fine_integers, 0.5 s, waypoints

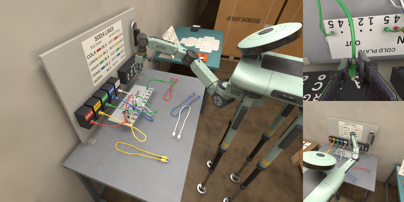R 826 102 272, 14 2 -99, -14 99 0, 17. Base. Camera 170 938 915, 41 -62 -66, -84 -55 -1
82608,10245,27220,-2039,29908,137,1672,0,0,0

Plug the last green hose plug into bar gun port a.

86303,11841,20485,-3070,29746,276,32,1,6,0
